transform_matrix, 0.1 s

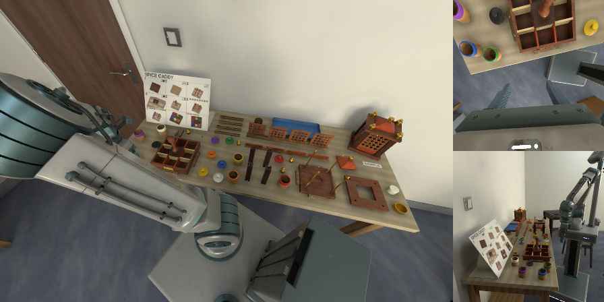R 520 -6 186, 1 -7 -100, -97 -25 1, 75. Base. Head -55 52. Camera -33 89 743, 36 -50 -79, -82 -58 0
matrix: 0.245 -0.969 0.011 0.520 -0.967 -0.245 -0.074 -0.006 0.075 0.007 -0.997 0.186; gripper: 0.075
base: 0.000 0.000 0.000
head: -0.953 0.907

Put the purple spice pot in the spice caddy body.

matrix: 0.326 -0.945 0.035 0.564 -0.940 -0.327 -0.093 -0.033 0.099 -0.003 -0.995 0.169
